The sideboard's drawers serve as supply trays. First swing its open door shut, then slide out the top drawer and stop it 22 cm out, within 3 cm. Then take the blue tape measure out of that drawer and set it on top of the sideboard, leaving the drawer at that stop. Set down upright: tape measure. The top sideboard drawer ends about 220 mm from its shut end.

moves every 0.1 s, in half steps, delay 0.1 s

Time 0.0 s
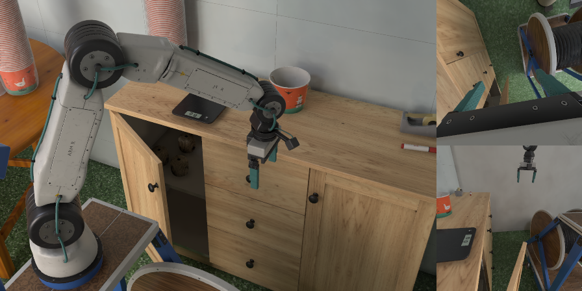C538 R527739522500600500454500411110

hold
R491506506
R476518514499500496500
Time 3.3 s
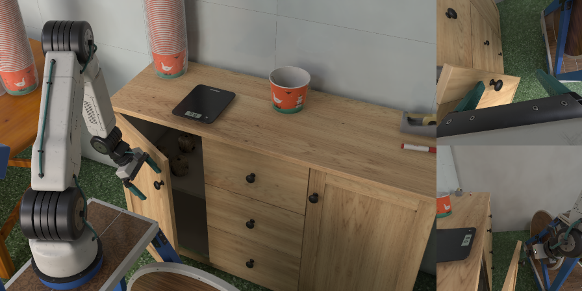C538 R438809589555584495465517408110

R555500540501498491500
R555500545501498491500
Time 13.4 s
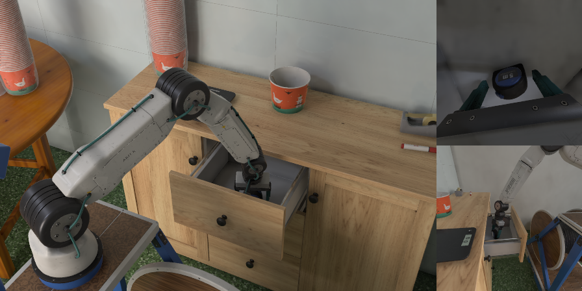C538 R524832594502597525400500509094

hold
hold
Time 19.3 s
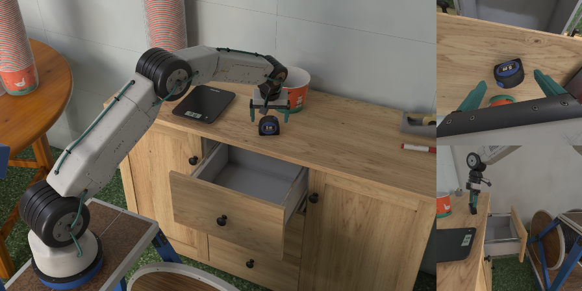C538 R539766624502597525400500509101

R478428457
R477446453
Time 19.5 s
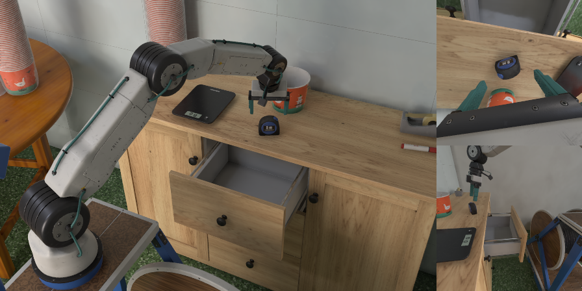C538 R537757621502597525400500509101

R480466461
R487478473
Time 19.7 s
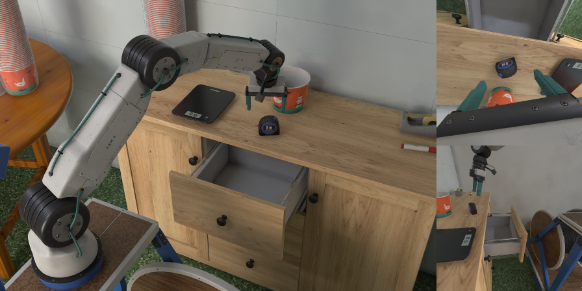C538 R534751616502597525400500509101

R492490486
hold
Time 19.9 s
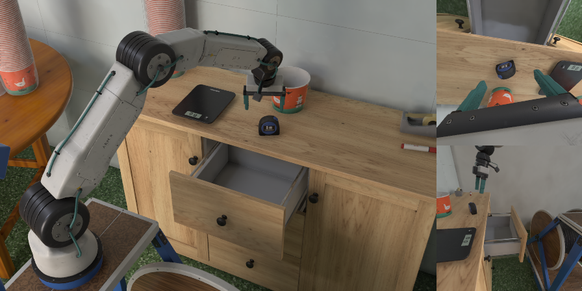C538 R533748612502597525400500509101

R499500498
hold
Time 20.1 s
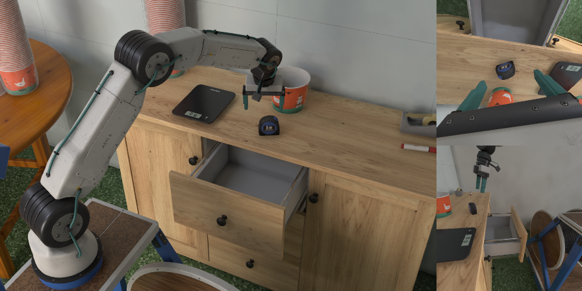C538 R533748612502597525400500509101

hold
hold
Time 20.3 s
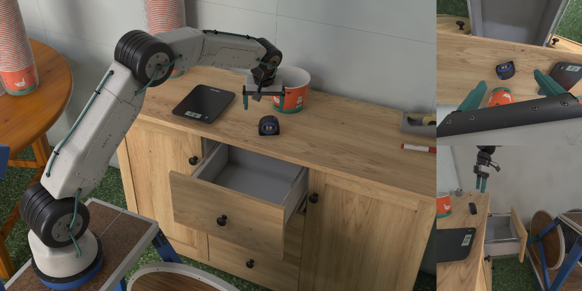C538 R532748612502597525400500509101

hold
hold
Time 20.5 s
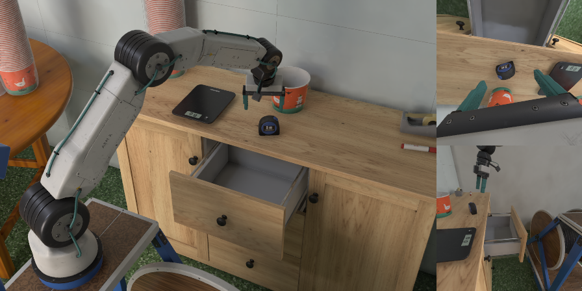C538 R532748612502597525400500509101

hold
hold
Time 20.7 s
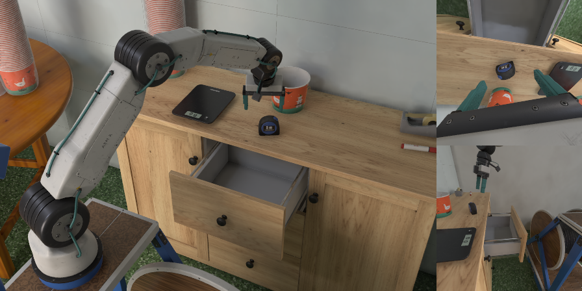C538 R532748612502597525400500509101

hold
hold
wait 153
done
